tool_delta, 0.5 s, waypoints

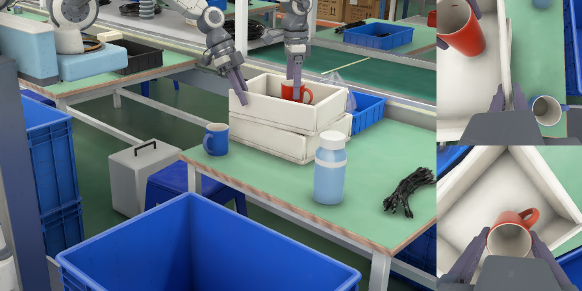R 206 494 1490, 0 100 0, 12 0 -99, 65. L 75 523 1494, 40 87 -29, -59 0 -81, 12. Camera 668, 0 41 91, 100 1 0

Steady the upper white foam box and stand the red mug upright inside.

R500501520500500500490 L500500500500500500499
